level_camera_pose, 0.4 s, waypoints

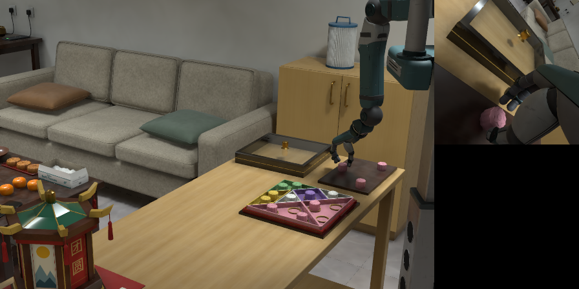R 474 785 2068, 12 99 10, -67 0 74, 39, tips 15 20 125, 21 73 126, 4 74 126. Base. Camera 834, 0 33 94, 100 -1 0
R618696767512599510433500574039t500500500i500500500m500500500 B500500500

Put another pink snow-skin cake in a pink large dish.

R618700767511599510432500574039
